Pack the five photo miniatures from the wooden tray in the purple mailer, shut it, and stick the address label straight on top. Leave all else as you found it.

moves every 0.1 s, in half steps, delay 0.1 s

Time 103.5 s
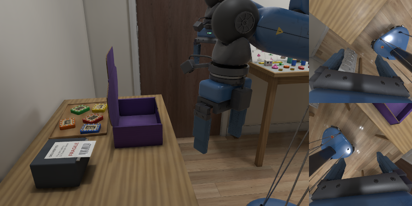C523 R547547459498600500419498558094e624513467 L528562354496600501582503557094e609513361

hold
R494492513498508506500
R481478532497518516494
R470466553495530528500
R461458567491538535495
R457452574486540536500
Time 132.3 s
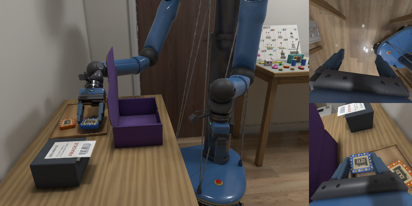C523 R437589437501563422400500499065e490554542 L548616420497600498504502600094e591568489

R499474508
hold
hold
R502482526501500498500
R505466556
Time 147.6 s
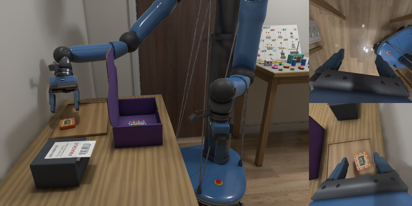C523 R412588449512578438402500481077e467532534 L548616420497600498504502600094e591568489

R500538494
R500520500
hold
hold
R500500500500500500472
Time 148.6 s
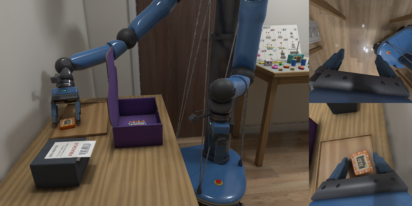C523 R412595447512578438402500481067e465529532 L548616420497600498504502600094e591568489

hold
hold
R502496501500500500490
R501476504500500500490
R498452508500500500490
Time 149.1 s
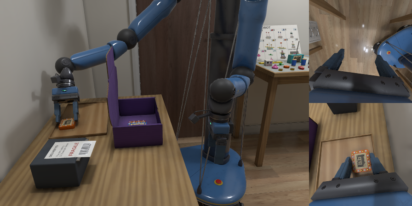C523 R412593448512578438402500481055e466531533 L548616419497600498504502600094e591568489

R497448510
R499456510
R500474506
hold
hold
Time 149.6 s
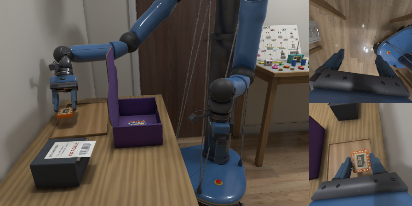C523 R411584450512578438402500481055e467534535 L548616420497600498504502600094e591568489

R522486517
R546476540
R568486562503500499500
R584498573503500497500
R591506577503500497500
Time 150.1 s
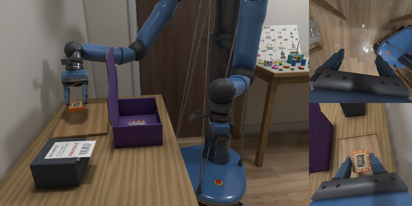C523 R422581460512579439402500482055e476546542 L548616420497600498504502600094e591568488

R591510576503500497500
R594510574503500497500
R597506571503498497500
R599496565503498497500
R602486556503500497500
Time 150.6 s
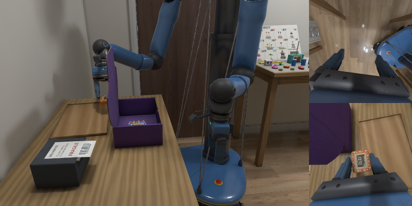C523 R448582480513580441402502482055e497562559 L548616420497600498504502600094e591568488

R605472534
R605460506499500497500
R591456466496502499500
R573460431496504499500
R550474403494504500500
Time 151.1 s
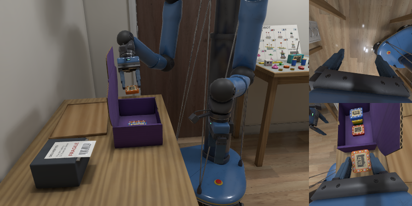C523 R476572479512579440401503484055e513567566 L548616420497600498504503600094e591568489

R529492390494504500500
R511510386496506501500
R503526387497506503500
R499546399499504504500
R496562415499504504500
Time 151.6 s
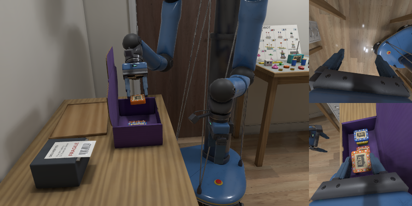C523 R480575451509578438401502488055e510564553 L548616420497600498504503600094e591568489

R496564446499504502500
R498558474
R498544493
R498532499
R499518502
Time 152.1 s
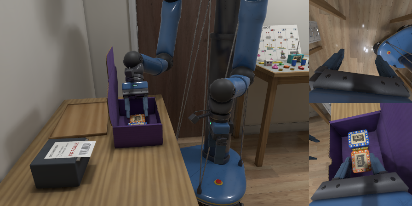C523 R480590441507578438401501490055e509562548 L548616420497600498504502600094e591568489

hold
hold
R500502500500500500500
hold
R500502500500500500515 L503498499499500502495
L516496490500500513500
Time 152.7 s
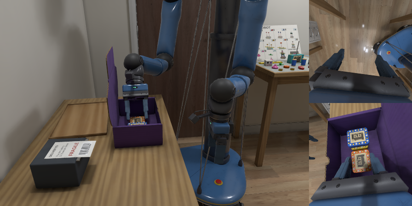C523 R480592441506578437400500490055e510562548 L548616419497600497504503600094e591568489

R500496500 L532492479502500526472
R501474503 L544488468504500539500
R500448506 L554486463504498545460
R500434534500502500500 L558484462504498547460
R501432563500504500491 L558482462504500547460
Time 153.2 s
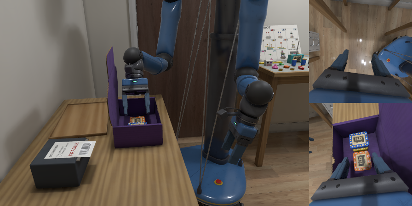C523 R480584443506578437400500490070e509562548 L559613412466594500503501600063e596568490

R498452590497506501500 L557480461502500547472
R494472605496506501479 L554480463503498543500
R485482611494506500500 L545482472504500535500
R479484611492504499464 L532486479500500525500
R468490607492504499500 L516494488500500513500
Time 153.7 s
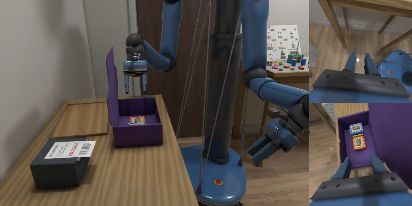C523 R477574469502575434400499496052e514567564 L573608403432573502502500600028e601567482

R456496604494506500484
R443500593496506499500
R434504582496506499500
R441504561
R456504540498504499500
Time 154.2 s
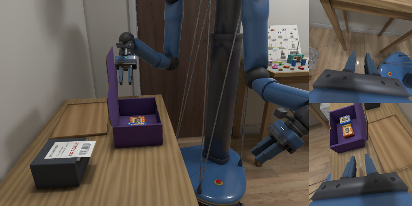C523 R461573496499571430400500501028e520569577 L574608402429571502502500600028e602566480

R474502521
hold
hold
hold
R500496500 L500496500
R500488500e500488500 L500486500e500488500
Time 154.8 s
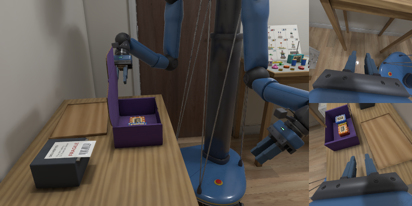C523 R458573498499571429400500502028e519569576 L574608402429571502502500600028e602566480

R500476500e502472501 L500474500e500472500
R500464500e500462500 L500462500e500462500
R502454501e496460499 L500454500e500460500
R500450500e495460496 L500450500e500460500
R500452500e496460499 L500452500e499460502
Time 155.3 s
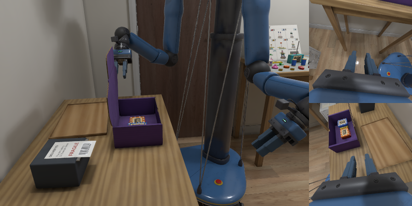C523 R458565498499571429400500502028e519561576 L574600402429571502502500600028e602559480

R500458500e498460499 L499458502e499460502
R500460500e500460500 L499462502e499460502
R500460500e500460500 L500460500e500460500
R500462500e502460501 L500462500e500460500
R500462500e502460501 L500462500e500460500
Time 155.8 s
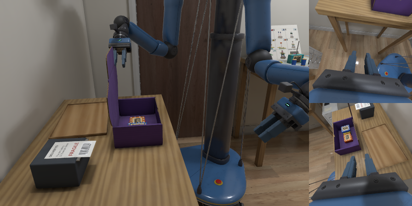C523 R458552498499571429400500502028e519548576 L574586402429571502502500600028e602545480

R499462502e502460501 L500462500e500460500
R499460502e500460500 L502460501e500460500
R500458500e500460500 L502458501e500460500
R500460500e500460500 L500460500e500460500
R502464501e502460501 L500464500e500460500
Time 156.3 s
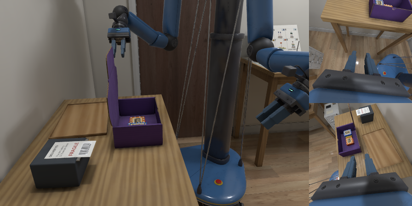C523 R458542498499571429400500502028e519539576 L575576402429571502502500600028e602536480

R502472501e507460504 L500472500e500460500
R500484500e505474504 L500484500e500474500
hold
R500500500
hold
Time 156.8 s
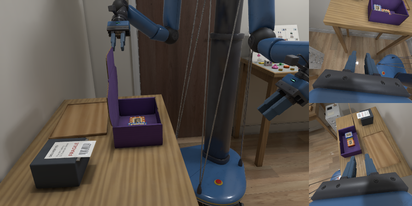C523 R458536498499571429400500502028e520531577 L575571402429571502502500600028e602528480

hold
hold
B500503497
B500508493
B500513487
B499519483
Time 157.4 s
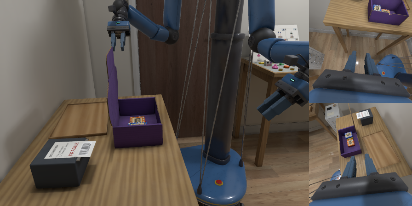C523 R458536499498571429400500503028e521531576 L574570401430571502503500600028e603529479

B499524478
B500529473
B500533469
B500537465
B500541461
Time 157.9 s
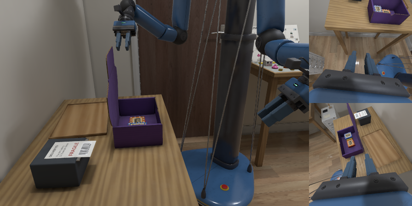C523 R465536499490571430401500514028e536531569 L569570390430571510514500599028e606529462

B500545458
B500548455
B501550452
B501552450
B501554449
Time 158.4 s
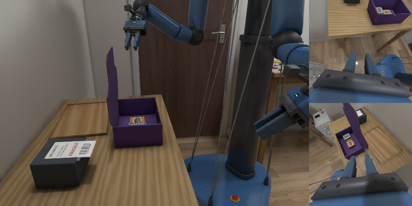C523 R473536500480571432404500529028e553531559 L559570376432571520529500596028e607529443

B500556448
B501556447
B501556447
B501555448
B500554449
